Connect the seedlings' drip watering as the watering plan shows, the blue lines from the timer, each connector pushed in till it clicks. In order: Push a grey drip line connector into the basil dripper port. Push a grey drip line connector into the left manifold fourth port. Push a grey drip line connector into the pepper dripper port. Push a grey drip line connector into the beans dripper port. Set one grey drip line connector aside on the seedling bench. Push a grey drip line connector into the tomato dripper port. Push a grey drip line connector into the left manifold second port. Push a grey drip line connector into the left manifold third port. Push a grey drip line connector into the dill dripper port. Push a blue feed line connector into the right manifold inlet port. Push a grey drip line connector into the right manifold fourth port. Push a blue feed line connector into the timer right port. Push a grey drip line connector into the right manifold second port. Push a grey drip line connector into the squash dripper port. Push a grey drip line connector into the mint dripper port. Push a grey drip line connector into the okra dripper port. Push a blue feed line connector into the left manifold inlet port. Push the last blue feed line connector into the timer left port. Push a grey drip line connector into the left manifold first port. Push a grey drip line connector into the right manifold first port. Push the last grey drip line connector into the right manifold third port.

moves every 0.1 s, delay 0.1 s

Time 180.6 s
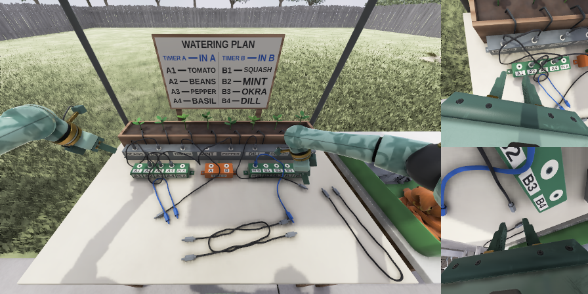C543 R588628338544588481539500592034e603552293 L397596352517587547594500465033e368549256 E500543

hold
hold
R500500500
hold
R500501500500500499494
R500505500500499499500
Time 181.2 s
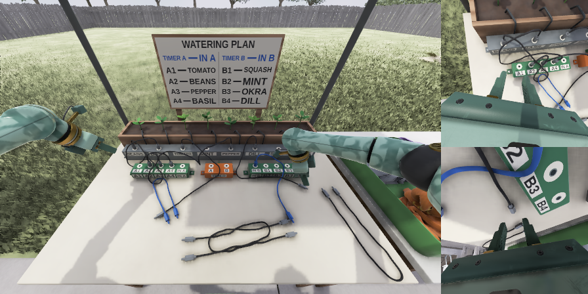C543 R588629338546587481539500592034e602553293 L397596352517587547594500465033e368549256 E500543

R499510500
R499514500
R499516500
R500515500500499500500
R500512500
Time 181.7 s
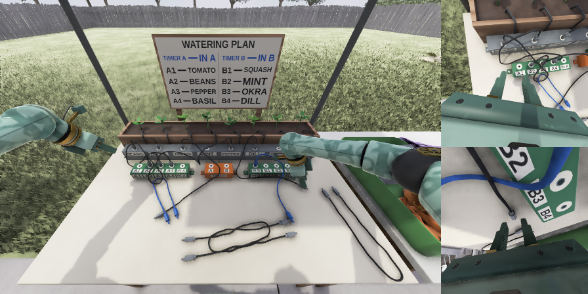C543 R588635338547586481538500592028e600556294 L397596352517587547594500465033e368549256 E500543

R500509499
R500506500
R500503500
hold
hold
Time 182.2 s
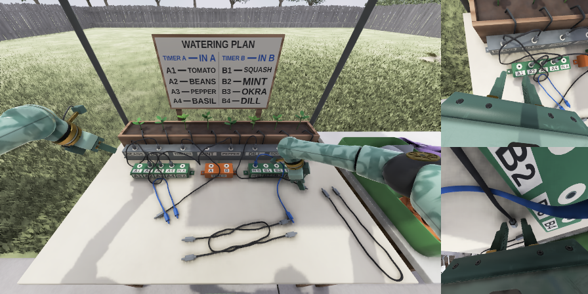C543 R588639338547586481537500593028e599559294 L397596352517587547594500465033e368549256 E500543

hold
R500501499501500500472
hold
hold
R500498500500500501500
R499489500502501504500
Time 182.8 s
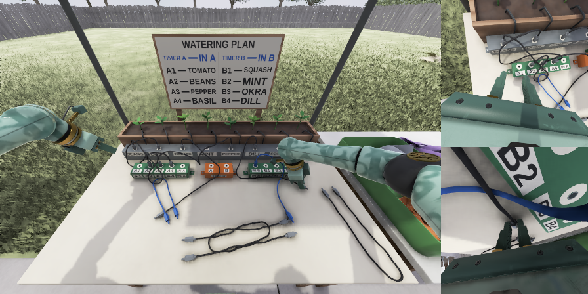C543 R588639338547587482537499593014e599559293 L397596352517587547594500465033e368549256 E500543

R498478501504503509500
R498470502506507514500
R497468503508511518500
R497471505511515520500
R498474507513518521500
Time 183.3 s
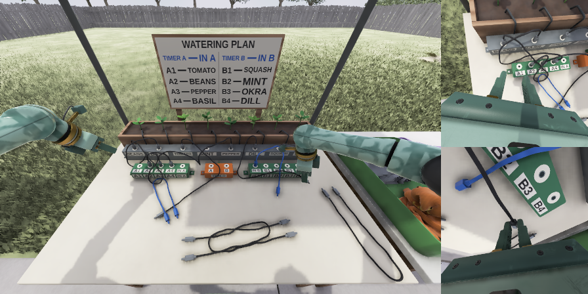C543 R587627339525596487548499588014e609553288 L397596352517587547594500465033e368549256 E500543

R498478508514520520500
R499481509515521519500
R499485510517521517500
R500487511518521515500
R501489512518522513500e518497474
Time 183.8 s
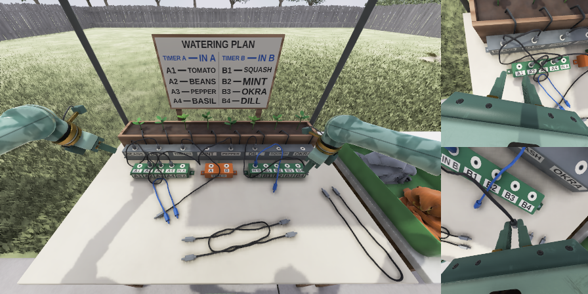C543 R586617344492599512577499564014e623550275 L397596352517587547594500465033e368549256 E500543

R503492512519522512500
R503494514520522510500
R504497514520522509500
R505500515520522507500
R505504514519521504500
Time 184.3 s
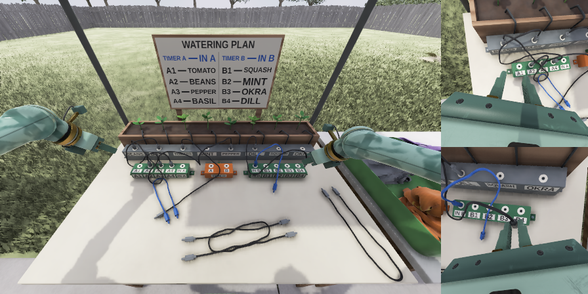C543 R587614351486587548596500528014e630550264 L397596352517587547594500465033e368549256 E500543

R505509514517518502500
R503512514514515502500
R502515513510510501500
R502516510506506500500
R501511506
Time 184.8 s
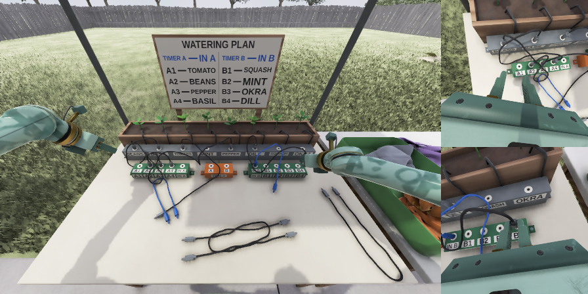C543 R589620359499572569600500501014e629556262 L397596352517587547594500465033e368549256 E500543

hold
hold
hold
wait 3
R500502501
R499506502
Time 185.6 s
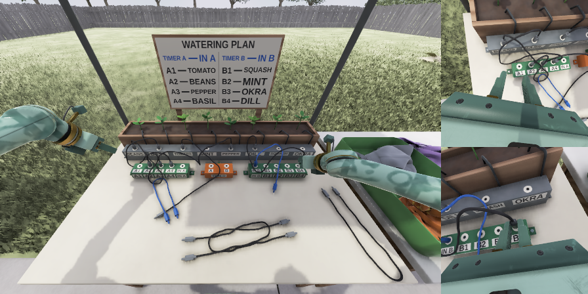C543 R590622360500571570600500500014e628559264 L397596352517587547594500465033e368549256 E500543

R499508502
R500508501
R500508501
R500507500
R500506499
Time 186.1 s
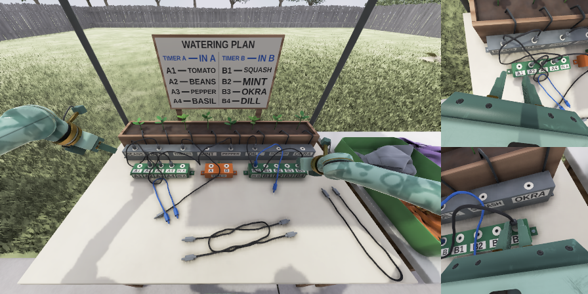C543 R589626361500571570600500500014e627561265 L397596352517587547594500465033e368549256 E500543

R500506499
hold
hold
hold
R500507499
R500512499
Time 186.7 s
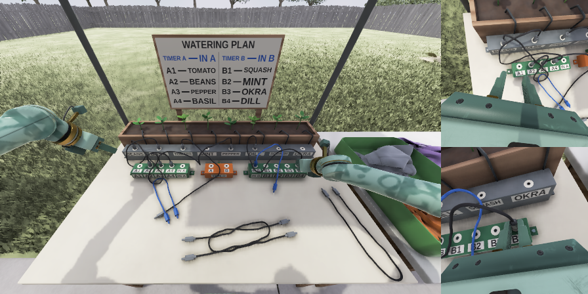C543 R589628361500571571600500500014e627562265 L397596352517587547594500465033e368549256 E500543

R500515499
R500517499
R500513499
hold
R500509499
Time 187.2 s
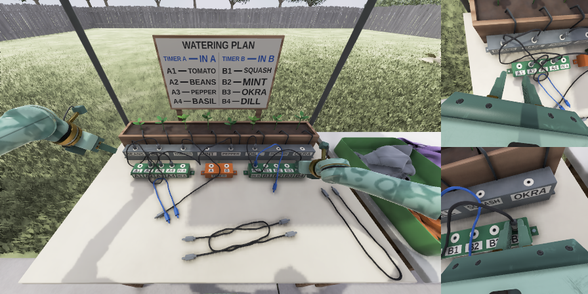C543 R590629362500569572600500499014e626564265 L397596352517587547594500465033e368550257 E500543

R500505499e500495504
R500502499
R500500499
hold
hold
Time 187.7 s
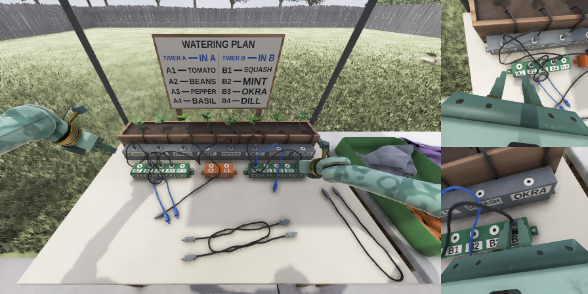C543 R590629361500571571600500500014e626561265 L397596352517587547594500465033e368549256 E500543

R500500499499500500520
hold
hold
hold
R500499499
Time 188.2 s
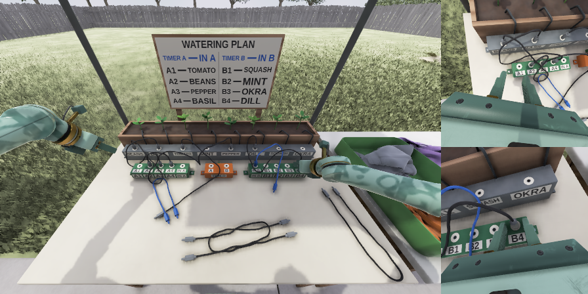C543 R589629360500571570600500500034e626561265 L397596352517587547594500465033e368549256 E500543

R500495496501500500500
R500490491
R499483484500501500500
R497477478498502500500
R491471471493504500500
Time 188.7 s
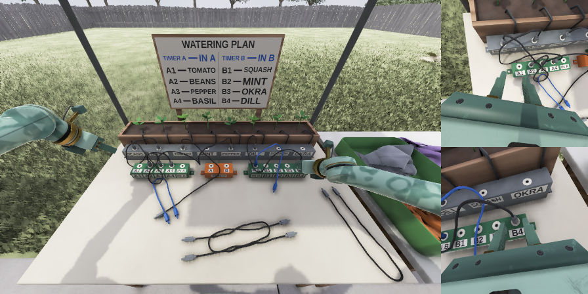C543 R589624356501571570600500499034e628559262 L397596352517587547594500465033e368549256 E500543

R483469467487507501500
R476475471481509502500
R471485478476511503500
R468495485473511504500
R468500490473511505500
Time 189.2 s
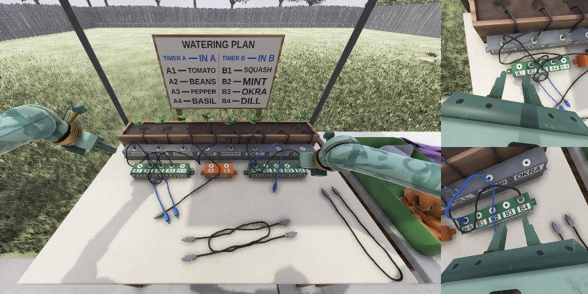C543 R579612342507589546599500485034e629553265 L397596352517587547594500465033e368549256 E500543

R469506492473511506500e471495541
R470510493473511507500
R472514495475510507500
R475518496477508507500
R481523497480506507500
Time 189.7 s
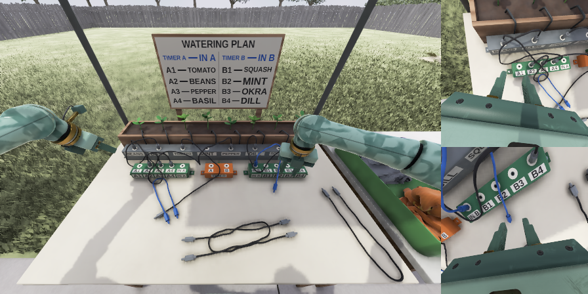C543 R563617338501600500594499467034e615552284 L397596352517587547594500465033e368549256 E500543

R486524498484504507500
R492521498489503505500
R496517498492501503500
R499510499496500502500
R500504499
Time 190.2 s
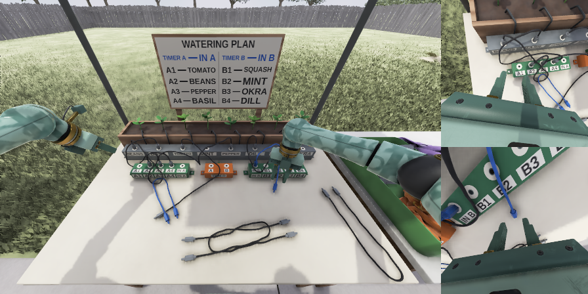C543 R558628337491597476593499462034e604558291 L397596352517587547594500465033e368549256 E500543

hold
hold
R499505498501500500494
R499511497
R499515496500501500500
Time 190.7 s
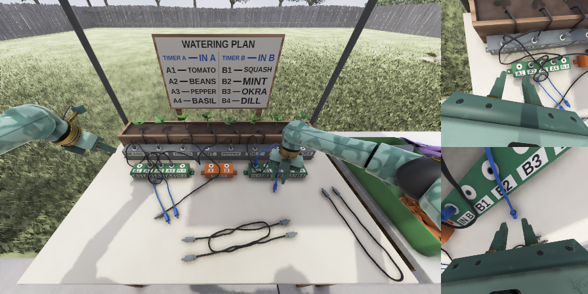C543 R558630336490597476593500462028e603559291 L397596352517587547594500465033e368549256 E500543

R499516497
R499516498
R500513499
R500509499
R500506500
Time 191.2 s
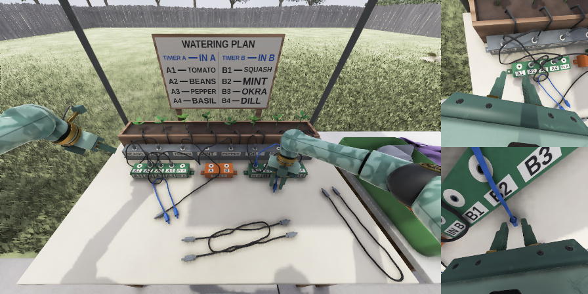C543 R557637336490597476592500461028e602564290 L397596352517587547594500465033e368549256 E500543

R500504500
hold
hold
hold
R500499499500500500472
hold
